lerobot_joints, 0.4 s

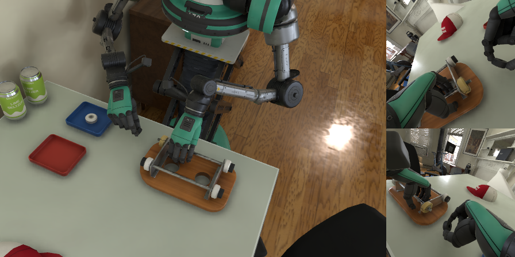R joints 8 32 -26 125 33 -53 24, 437 -41 58, 6 44 -90, 91 33 23, 11, tips 16 29 124, 15 63 125, 7 45 62, -11 43 56, -22 42 51. L joints 16 27 -35 125 3 -85 43, 440 102 32, 0 -1 -100, -100 0 0, 22, tips 15 -29 124, 21 -66 125, 5 -66 125, -12 -66 122, -28 -68 109. Torso joints 221. Camera 1058 320 837, -66 -19 -73, -38 92 10
{"right_j1.pos": 8.4, "right_j2.pos": 31.7, "right_j3.pos": -25.8, "right_j4.pos": 124.7, "right_j5.pos": 33.0, "right_j6.pos": -52.8, "right_j7.pos": 23.7, "right_grip.pos": 11, "right_thumb_x.pos": 15.8, "right_thumb_y.pos": 28.5, "right_thumb_z.pos": 123.9, "right_index_x.pos": 15.4, "right_index_y.pos": 63.3, "right_index_z.pos": 125.1, "right_middle_x.pos": 6.9, "right_middle_y.pos": 45.4, "right_middle_z.pos": 62.4, "right_ring_x.pos": -10.5, "right_ring_y.pos": 43.2, "right_ring_z.pos": 55.6, "right_little_x.pos": -22.2, "right_little_y.pos": 41.9, "right_little_z.pos": 50.7, "left_j1.pos": 16.1, "left_j2.pos": 27.0, "left_j3.pos": -34.6, "left_j4.pos": 124.8, "left_j5.pos": 2.9, "left_j6.pos": -85.1, "left_j7.pos": 43.1, "left_grip.pos": 23, "left_thumb_x.pos": 15.3, "left_thumb_y.pos": -28.6, "left_thumb_z.pos": 124.2, "left_index_x.pos": 21.0, "left_index_y.pos": -65.8, "left_index_z.pos": 125.4, "left_middle_x.pos": 4.6, "left_middle_y.pos": -65.5, "left_middle_z.pos": 125.3, "left_ring_x.pos": -12.5, "left_ring_y.pos": -66.4, "left_ring_z.pos": 121.7, "left_little_x.pos": -27.7, "left_little_y.pos": -68.1, "left_little_z.pos": 109.2, "t1.pos": 221.3}

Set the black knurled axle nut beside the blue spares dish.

{"right_j1.pos": 16.2, "right_j2.pos": 35.8, "right_j3.pos": -34.1, "right_j4.pos": 128.5, "right_j5.pos": 20.5, "right_j6.pos": -65.2, "right_j7.pos": 15.8, "right_grip.pos": 0, "right_thumb_x.pos": 17.3, "right_thumb_y.pos": 45.6, "right_thumb_z.pos": 118.9, "right_index_x.pos": 17.7, "right_index_y.pos": 47.2, "right_index_z.pos": 120.1, "right_middle_x.pos": 6.9, "right_middle_y.pos": 45.5, "right_middle_z.pos": 62.6, "right_ring_x.pos": -10.3, "right_ring_y.pos": 42.7, "right_ring_z.pos": 55.7, "right_little_x.pos": -21.5, "right_little_y.pos": 41.0, "right_little_z.pos": 50.6, "left_j1.pos": 15.1, "left_j2.pos": 27.3, "left_j3.pos": -35.3, "left_j4.pos": 123.4, "left_j5.pos": 2.1, "left_j6.pos": -83.5, "left_j7.pos": 43.5, "left_grip.pos": 36, "left_thumb_x.pos": 15.4, "left_thumb_y.pos": -18.5, "left_thumb_z.pos": 126.1, "left_index_x.pos": 20.9, "left_index_y.pos": -66.2, "left_index_z.pos": 125.7, "left_middle_x.pos": 3.6, "left_middle_y.pos": -68.5, "left_middle_z.pos": 126.4, "left_ring_x.pos": -12.5, "left_ring_y.pos": -66.3, "left_ring_z.pos": 121.7, "left_little_x.pos": -27.6, "left_little_y.pos": -67.9, "left_little_z.pos": 109.2, "t1.pos": 220.5}
